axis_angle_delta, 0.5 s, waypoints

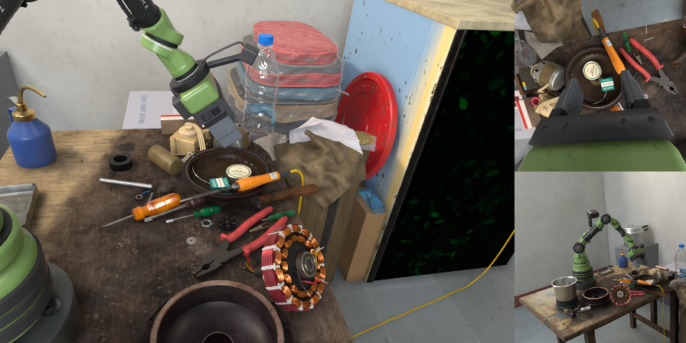R 401 -40 154, 40 -40 -83, -71 -71 0, 62. Camera -67 -388 455, 71 42 -56, 55 -83 7

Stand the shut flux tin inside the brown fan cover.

position: -1.1 0.1 0.8; rotation: -0.04 0.76 -0.65 0.2
